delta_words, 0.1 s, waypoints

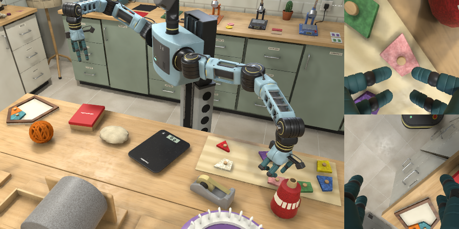R -470 634 1425, 0 100 0, 45 0 -89, 112, tips 19 -66 131, 19 66 131, -19 66 131, -19 -66 131. L 377 812 766, -3 100 4, -84 0 -54, 24, tips 19 20 109, 19 -20 109, -19 -20 109, -19 19 108. Base. Camera 851, 0 58 81, 100 0 0

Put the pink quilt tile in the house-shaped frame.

R right 0 L right 2 down 19 tipaway 0 close 1t500500500i500500500m500500500r500500500 B499501500
